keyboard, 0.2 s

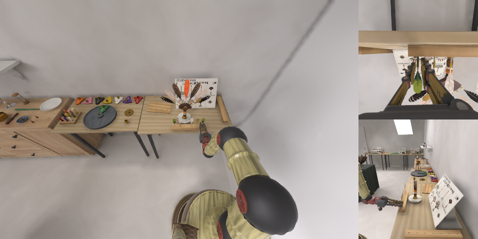R 208 877 619, -2 18 98, -100 5 -3, 16. Base. Camera 938, 0 79 62, 100 0 0

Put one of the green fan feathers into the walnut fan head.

> x16
